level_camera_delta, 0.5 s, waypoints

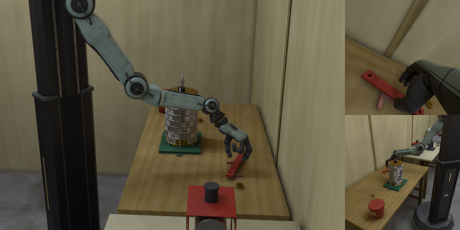R 296 921 1947, 3 100 -1, 93 -3 -36, 46, tips 19 23 149, 31 89 150, 8 89 150, -13 48 80. Base. Camera 985, 0 35 94, 100 0 0

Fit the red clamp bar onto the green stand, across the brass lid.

R500537500500501500501t500500500i500500500r500500500 B500500500
